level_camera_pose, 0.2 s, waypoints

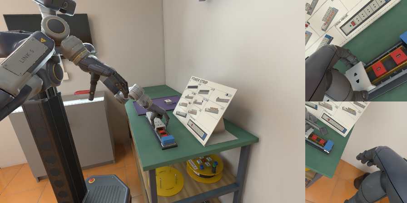R -164 141 503, 0 100 0, 98 0 18, 96, tips 15 -12 123, 21 106 124, 4 106 125, -13 107 122, -28 104 102. L 15 408 757, 0 100 1, -97 0 -25, 49, tips 15 -14 124, 23 -78 125, 6 -78 125, -10 -43 56, -22 -42 51. Base. Camera 454, -2 33 95, 100 6 0
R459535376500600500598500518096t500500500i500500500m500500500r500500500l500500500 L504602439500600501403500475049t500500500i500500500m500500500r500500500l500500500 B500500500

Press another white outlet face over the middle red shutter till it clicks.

L503603439500600501403500475035t503458487i498522495m499523493r500501500
